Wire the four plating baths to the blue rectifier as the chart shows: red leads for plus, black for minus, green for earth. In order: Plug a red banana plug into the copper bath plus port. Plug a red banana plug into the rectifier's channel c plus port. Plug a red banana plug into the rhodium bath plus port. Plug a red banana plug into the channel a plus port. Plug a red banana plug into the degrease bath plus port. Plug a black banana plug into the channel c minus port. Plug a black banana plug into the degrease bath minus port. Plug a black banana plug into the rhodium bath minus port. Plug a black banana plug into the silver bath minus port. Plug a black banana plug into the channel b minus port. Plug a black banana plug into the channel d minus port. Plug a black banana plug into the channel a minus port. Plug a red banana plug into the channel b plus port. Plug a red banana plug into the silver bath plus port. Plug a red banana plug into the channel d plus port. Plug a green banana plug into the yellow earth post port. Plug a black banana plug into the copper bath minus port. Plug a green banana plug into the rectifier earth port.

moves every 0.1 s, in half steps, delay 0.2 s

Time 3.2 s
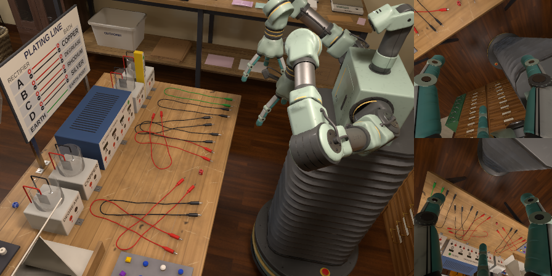C544 R563666500500600500483500401142t500418647i571541647m429541647e581620567 L569664440500600500518500598142t500582647i571459647m429459647e570630375

R504498502 L504498502
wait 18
R504492502 L504492502
R504478502e500482500 L504476502e499480502
R504458502e500464500 L504458502e499462502
R504444502e500448500 L503444504e499446502
R504442502e498446499 L504442502e497446501
R504452502e496454500 L504452502e496452500
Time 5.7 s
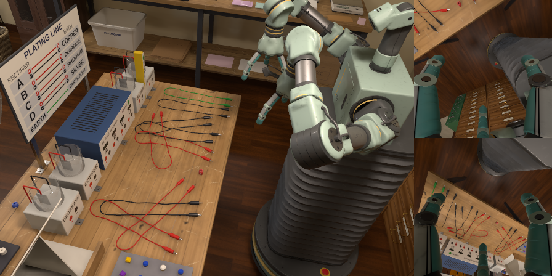C544 R562665500500600500483500401142t500418647i571541647m429541647e582617567 L569662440500600500518500598142t500582647i571459647m429459647e570628375

R502470501 L504468502
hold
hold
hold
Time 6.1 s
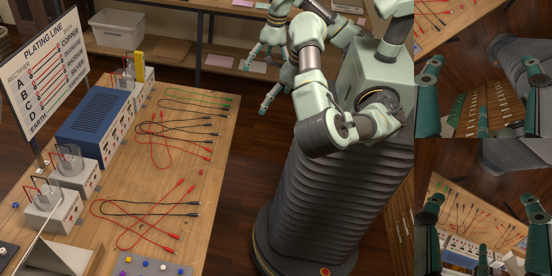C544 R563655500500600500483500401142t500418647i571541647m429541647e581609567 L569653440500600500518500598142t500582647i571459647m429459647e570619375

hold
hold
B502501500
B508505499
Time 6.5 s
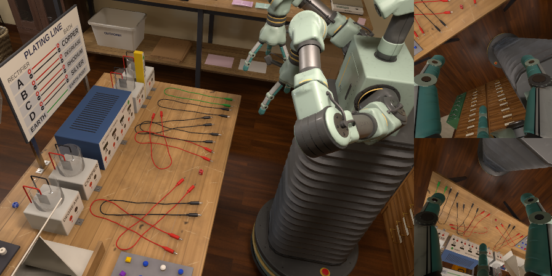C544 R562655500500600500483500401142t500418647i571541647m429541647e581609567 L569653440500600500518500598142t500582647i571459647m429459647e570619375

L499498502 B516510499
B525516498
B534521498
B541526497
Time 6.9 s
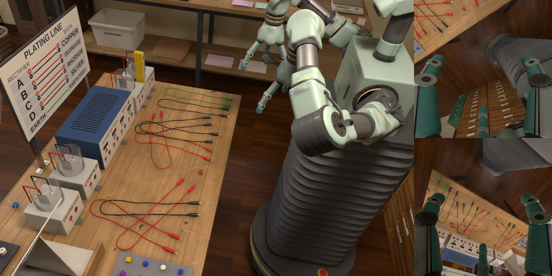C544 R559655499500600500483500402142t500418647i571541647m429541647e578609565 L565652439499600500518500598142t500582647i571459647m429459647e566619374

R497498496 B546529496
B550531496
B551532496
B550532496
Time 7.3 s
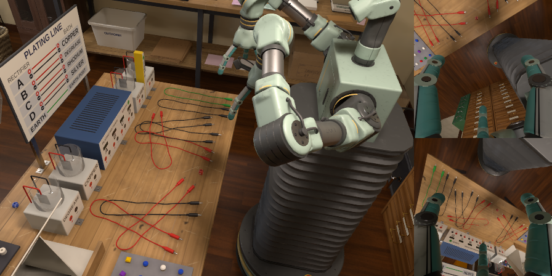C544 R541655493500600500482500402142t500418647i571541647m429541647e561609559 L546653432500600500519500598142t500582647i571459647m429459647e547619367

B548530496
B544527497
B539524497
B532520498
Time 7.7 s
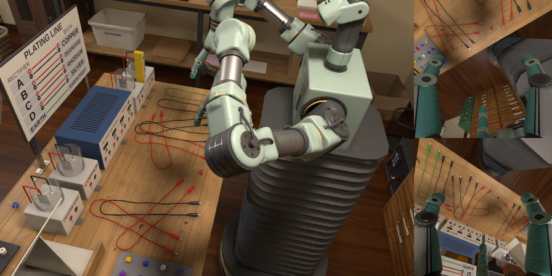C544 R515655483500600500481500402142t500418647i571541647m429541647e538608551 L520653423500600500520500598142t500582647i571459647m429459647e523619359

B523515498
B514509499
hold
hold
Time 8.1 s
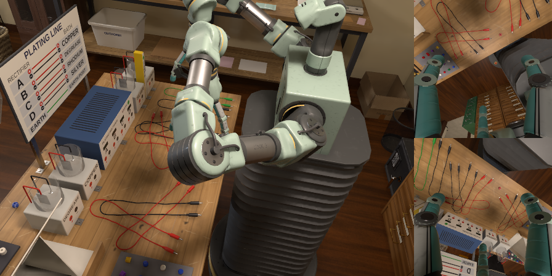C544 R501655479501600500480500402142t500418647i571541647m429541647e524608546 L506653418501600500521500598142t500582647i571459647m429459647e507619354

hold
hold
hold
hold
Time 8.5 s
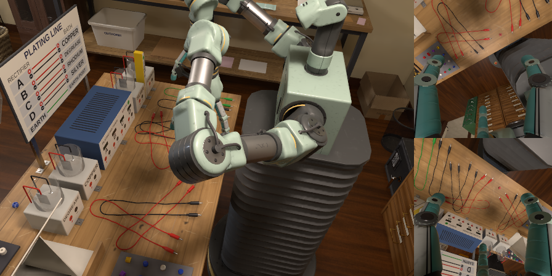C544 R503655479500600500480500402142t500418647i571541647m429541647e523608545 L507652419500600500521500598142t500582647i571459647m429459647e505619354

hold
hold
hold
hold
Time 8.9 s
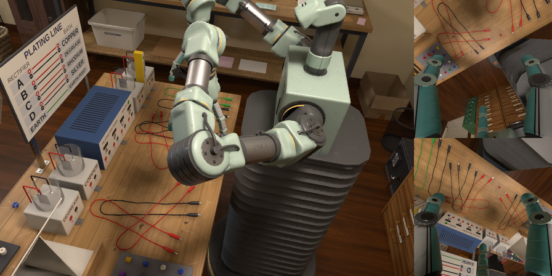C544 R501655479500600500480500402142t500418647i571541647m429541647e522609545 L505653418500600500520500598142t500582647i571459647m429459647e505619353

hold
hold
R502500514496496503500t500502500i499499500m501499500 L498500495506496497500t500498500i498501500m502501500
R500502530491492504500t500510500i492495500m508495500 L494504486515488492500t500490500i491505500m509505500
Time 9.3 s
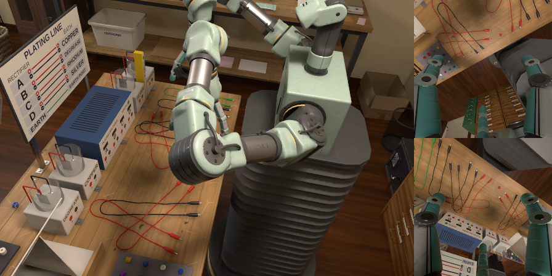C544 R502655479500600500480500402142t500418647i571541647m429541647e522608545 L506653418500600500521500598142t500582647i571459647m429459647e505619353

R499506558481488510500t500512500i490494500m510494500 L487512468530476482500t500488500i490506500m510506500
R498510580474482516500t500510500i491495500m509495500 L478518452545466474500t500490500i490506500m510506500
R499516606467478521500t500507499i491495499m509495499 L468526436561452466500t500493500i491505500m509505500
R501520623461474527500t500505500i491495500m509495500 L460534425571442460500t500494500i490505500m510505500
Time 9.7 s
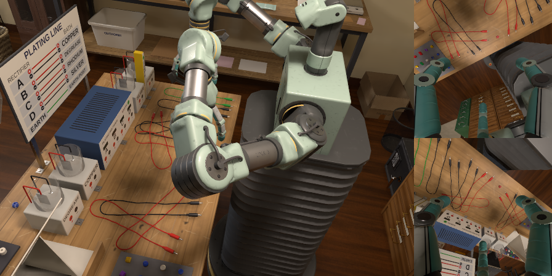C544 R501656484497600494485493401126t500429647i562535647m438535647e524611550 L504654415506599511513489599126t500571647i561465647m439465647e507623348

R504528644454472537500t500505500i490495500m509495500e621638678 L456538420576434458500t500495500i490505500m510505500
R508534662446472546500t500506500i490494500m510494500e667666682 L453540421577428457500t500494500i490506500m510506500
R510544675441476557500t500507500i490494500m510494500 L445540428580422456500t500493500i491506500m509506500
R510548675441482566500t500508500i490494500m510494500 L438544438581416452500t500492500i490506500m510506500
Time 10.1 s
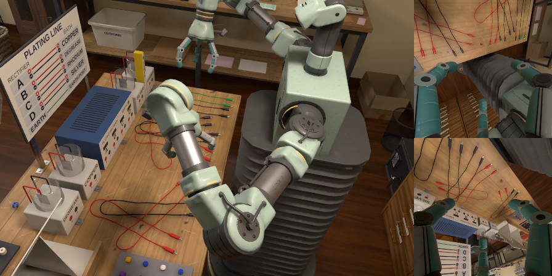C544 R500659503483594469503469405104t500437647i550529647m449529647e537625576 L498660404517584552475453584103t500563647i550471647m450471647e523643329

R508552658448492570500t500508500i490494497m510494497 L428546449581412452500t500492500i490506496m510506496
R500550633456500572500t500508500i490494492m510494492 L419548456580408451500t500491500i490506492m510506492
R488550604467510571500t500508500i489494488m511494488 L409550466573404450500t500491500i489506487m511506487
R475550582476520571500t500510497i490494489m511494489 L400552475567402449500t500490497i490506490m510506490
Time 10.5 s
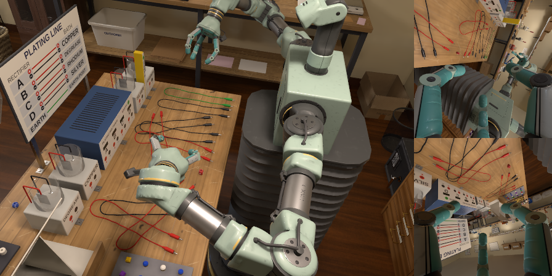C544 R501667530458567439528446421077t500447647i538522645m462522645e575652600 L487666396502547588430438535076t500553647i537479645m463479645e547650317

R463552562489528569500t500512493i490495494m510495494 L393554485555402447500t500488492i490506494m510506494
R454556548500534565500t500512490i491495498m509495498 L392556495543404448500t500488489i491505498m509505498
R457550534505534555500t500512489i495497499m505497499 L409550502529418457500t500489489i495503499m505503499
R465538520507528542500t500510493i495497500m505497500 L434540506517438468500t500490493i495503499m505503499
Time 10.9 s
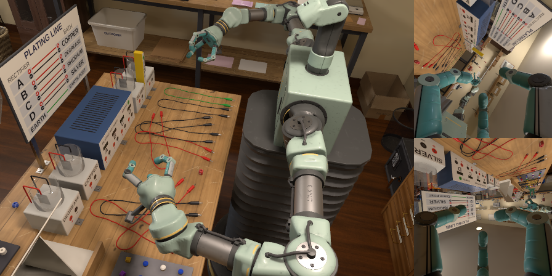C544 R496675542431537438542450424048t500461642i524514633m476514633e602654602 L469673392461519590413461470046t500539641i524486633m476486633e557649314

R472528510507522533500t500508497i496497500m504497500e484514501 L455528508509454478500t500493497i496502500m504502500e485508503
R477522506508518529500t500506499e477514501 L464522508505462482500t500494499e478516504
R474524502508518529500t500505499e468516501 L462522507505462482500t500495500e472516506
R457540500515528537500t500504500 L455532508508450480500t500496500e459522510
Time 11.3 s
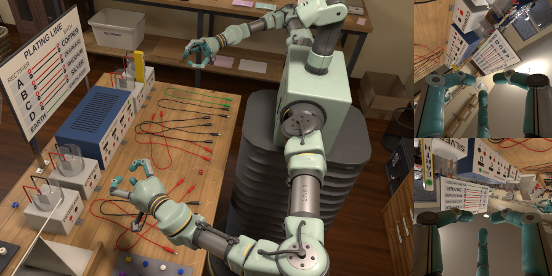C544 R489681546416521451540464416030t500473633i518510633m482510633e603656602 L456681392435520573424482437029t500527633i518490633m482490633e555651315

R439554495522540543500t500503500i498499499m502499499 L448540509511438474500i499501499m501501499e441526519
R425562492531552536500t500504498i495498497m505498497 L445546505517428468500t500496498i495503497m505503497e429532524
R422562486535556520500t500501499i498500499m502500499 L451548504522422462500t500499499i498501499m502501499e414536531
R424556481536554496500t500502501i501501501m499501501 L464552499523420451500t500497499i496502498m504502498e402530541
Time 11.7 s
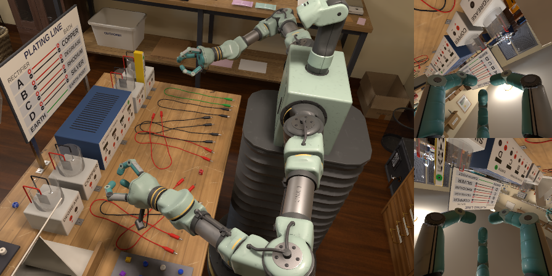C544 R481687546406505466532479408024t500478633i516509633m483509633e596661602 L448687393419527553444494418024t500522632i516490632m484490632e549653316

R434548475535548476500t500501501 L480552499523418440500t500499502i503499502m497499502e393524550
R445544471534540457500e372506465 L502548496519422429500t500499501
R458546469534532443500e374488461 L522548498516428422500m497498502
R470552471534524434500i501500500e376476453 L542556497511430413500
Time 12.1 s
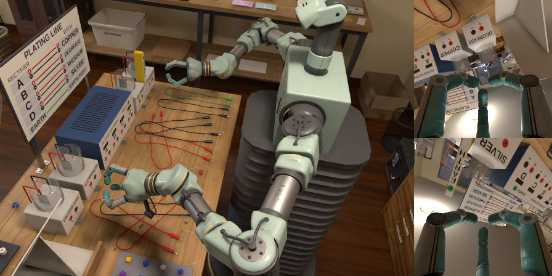C544 R468697545401510496504498400022t500481633i516510633m484510633e575671598 L441696392414547519487517402019t500519632i515492632m485492632e534658322

R480562469533520429500e377470447 L558572497509430405500
R487580468536518419500 L574588496503426400500
R489594465538518409500 L586600495497424397500
R492606464540520401500 L597608496491422396500
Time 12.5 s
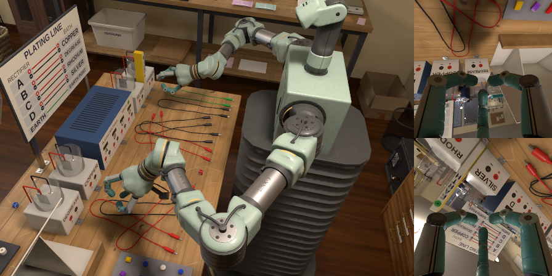C544 R463707540411544514493518402022t500481632i517510633m484510633e555669591 L449708390444582494536518408022t500519632i517491633m483490633e519657331

R495610461541522400500 L605612498486420398500
R502606462540524406500 L602604499481424407500
R505596464538524414500 L595592500479432419500
R510576469533520429500 L580572499482444436500
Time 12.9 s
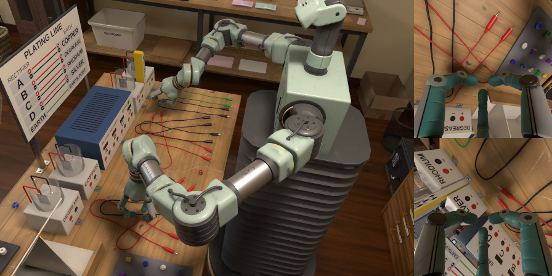C544 R462726536448577537499542409023t500481632i517510633m484510633e532665575 L466727388505597477572481433022t500519632i517491633m483490633e505657344

R512554477525516448500 L565554500485456451500
R513536484518512466500 L546536502490468468500
R512522490511508479500 L532522503492480480500
L519512503495490488500
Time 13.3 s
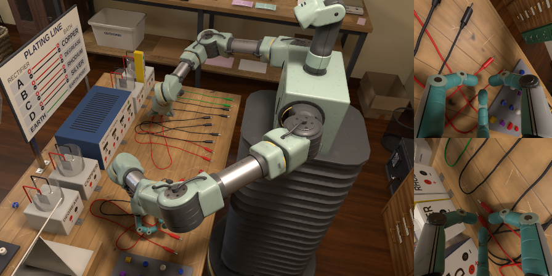C544 R463739532482582554508556417023t500481632i517510633m484510633e515666552 L478739388544587475576450458022t500519632i517491633m483490633e497661354

R504504500503502495500
hold
hold
hold
